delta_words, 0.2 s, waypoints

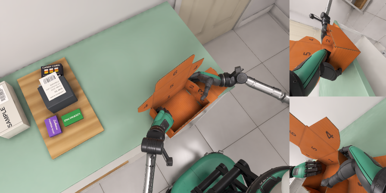R 225 900 370, -75 12 -65, -65 7 76, 96, tips 34 -17 119, 21 98 125, 4 98 125, -12 97 121, -28 94 107. L 79 921 235, -28 88 39, -78 3 -63, 10, tips 16 -37 122, 21 -62 124, 4 -64 124, -12 -64 122, -28 -66 109. Base. Camera 962, 2 94 35, 100 -2 0

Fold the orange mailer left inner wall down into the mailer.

R left 1 down 8 near 2 tipaway 1 tipleft 1t481501501i500498500m500498500r500499500l500500500 L right 1 away 2 tipaway 0 close 10t501485495i499507498m500503499r500502500l500503500 B500500500
